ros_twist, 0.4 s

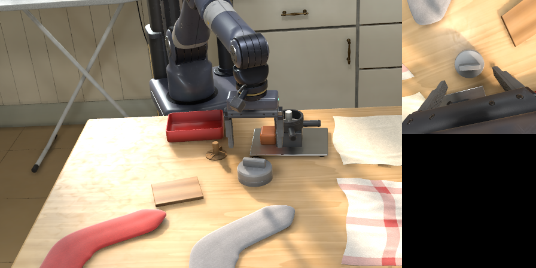R 668 12 91, -1 0 -100, -40 -92 0, 101. Camera 1957 -383 840, -86 18 -47, 25 96 -9

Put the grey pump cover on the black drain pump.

twist: {linear: {x: 0.014, y: -0.017, z: -0.026}, angular: {x: 0.01, y: 0.00, z: 0.04}}
gripper: {position: 0.110}
